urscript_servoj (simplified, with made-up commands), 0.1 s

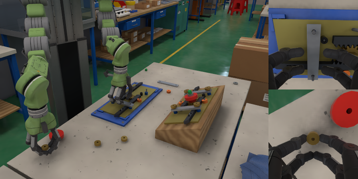R joints 24 31 31 30 143 113 33, 594 -426 28, 0 0 -100, 7 100 0, 20, tips 19 -18 146, 18 18 146, -18 6 142, -18 -6 142. L joints -28 5 54 42 44 -125 1, 514 -29 43, 0 0 -100, -33 95 0, 31, tips 18 24 130, 18 -23 130, -18 -24 130, -18 23 130. Torso joints 710. Base. Camera 1292 -614 598, -68 58 -45, 65 76 0
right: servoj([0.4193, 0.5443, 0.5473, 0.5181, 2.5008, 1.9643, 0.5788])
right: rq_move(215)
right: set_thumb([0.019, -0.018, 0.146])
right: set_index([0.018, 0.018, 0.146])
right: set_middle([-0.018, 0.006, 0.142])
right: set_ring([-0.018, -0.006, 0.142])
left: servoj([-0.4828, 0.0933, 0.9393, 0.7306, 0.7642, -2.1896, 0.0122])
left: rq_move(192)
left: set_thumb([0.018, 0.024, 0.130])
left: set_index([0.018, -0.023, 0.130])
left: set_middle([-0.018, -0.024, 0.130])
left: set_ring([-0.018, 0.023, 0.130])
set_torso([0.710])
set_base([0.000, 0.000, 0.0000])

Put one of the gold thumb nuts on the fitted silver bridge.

right: servoj([0.3541, 0.4162, 0.7082, 0.5777, 2.4263, 2.0983, 0.5018])
right: rq_move(245)
right: set_thumb([0.019, -0.005, 0.142])
right: set_index([0.018, 0.000, 0.139])
right: set_middle([-0.018, 0.001, 0.140])
right: set_ring([-0.018, -0.001, 0.140])
left: servoj([-0.4342, 0.0359, 1.0656, 0.7271, 0.8377, -2.3037, 0.0887])
left: rq_move(191)
left: set_index([0.018, -0.024, 0.130])
left: set_ring([-0.018, 0.024, 0.130])
set_base([0.000, 0.000, 0.0005])
